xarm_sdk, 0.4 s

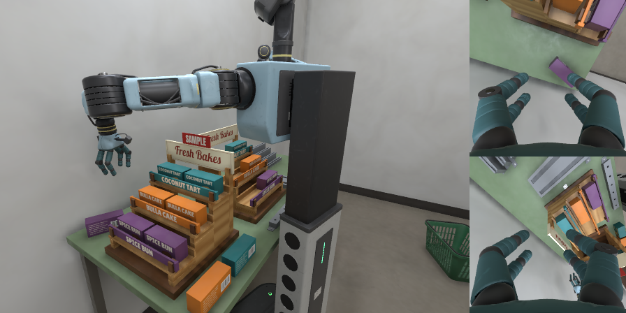R 443 -279 452, 9 23 -97, -93 37 0, 54, tips 18 -35 131, 19 35 131, -19 34 131, -19 -35 131. L 462 431 220, 3 -8 -100, -52 85 -8, 57, tips 19 37 131, 19 -36 131, -19 -37 131, -19 37 131. Base. Camera -452 650 532, 71 -63 -31, -66 -75 0
right.set_servo_cartesian([443.3, -278.6, 451.7, 180.0, 14.2, -111.9])
right.set_gripper_position(408)
right.move_thumb(18.3, -34.9, 130.5)
right.move_index(18.6, 34.8, 130.5)
right.move_middle(-18.6, 34.1, 130.5)
right.move_ring(-18.6, -34.6, 130.9)
left.set_servo_cartesian([462.4, 430.8, 220.5, -175.4, -1.1, -148.4])
left.set_gripper_position(434)
left.move_thumb(18.5, 36.8, 131.0)
left.move_index(18.6, -36.5, 131.3)
left.move_middle(-18.6, -36.8, 130.9)
left.move_ring(-18.6, 36.8, 130.8)
base.move(0.0, 0.0, 0.0)

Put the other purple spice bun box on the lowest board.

right.set_servo_cartesian([443.4, -278.4, 451.9, 179.9, 14.2, -111.9])
right.set_gripper_position(410)
right.move_thumb(18.3, -35.1, 130.5)
right.move_index(18.6, 35.2, 130.5)
right.move_middle(-18.6, 34.1, 130.6)
right.move_ring(-18.6, -34.8, 130.9)
left.set_servo_cartesian([468.1, 478.6, 143.3, -178.9, -1.1, -116.7])
left.set_gripper_position(438)
left.move_thumb(18.5, 37.0, 131.1)
left.move_index(18.6, -36.8, 131.4)
left.move_middle(-18.6, -37.1, 130.9)
left.move_ring(-18.6, 37.1, 130.8)
base.move(-0.1, -0.1, 0.0)
